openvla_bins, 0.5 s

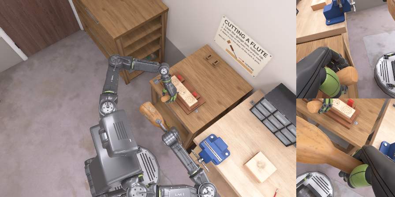R 105 219 1275, -36 41 84, 73 -43 53, 0, tips 13 51 118, 20 40 121, 5 35 117, -11 44 118, -27 46 108. L 117 6 1430, -27 58 77, -77 -61 19, 30, tips -4 -21 122, 21 -64 125, 5 -68 126, -12 -70 122, -28 -64 109. Base. Camera 2278, -2 -42 -91

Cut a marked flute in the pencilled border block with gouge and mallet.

128 128 128 128 128 128 0 128 128 128 128 128 128 128 128 128 128 128 128 128 128 128 128 128 128 128 128 128 39 126 129 128 128 127 128 128 128 128 128 128 128 129 128 128 128 128 128
